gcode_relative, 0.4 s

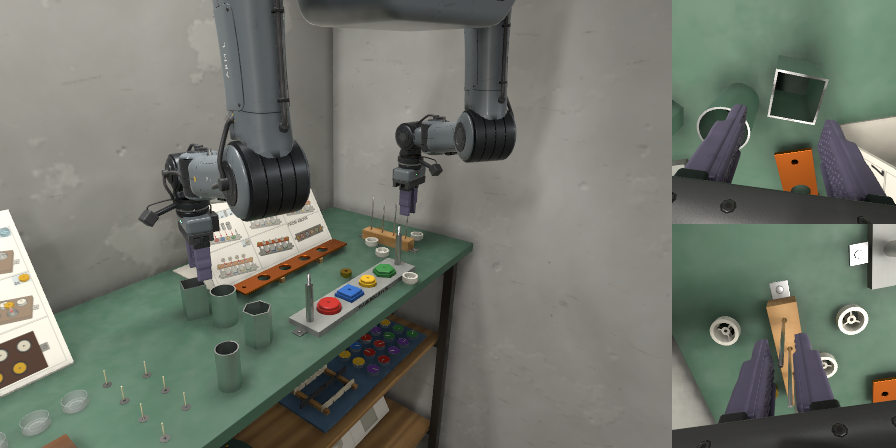R 296 -393 120, 0 0 -100, -17 99 0, 20. L 356 201 110, 0 0 -100, 98 -19 0, 62. Base. Camera -459 534 521, 71 -61 -35, -66 -75 0

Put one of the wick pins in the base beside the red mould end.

T2 G91 G1 X10.4 Y16.2 Z-7.0 A0.2 B-0.2 C-0.9 S62.0
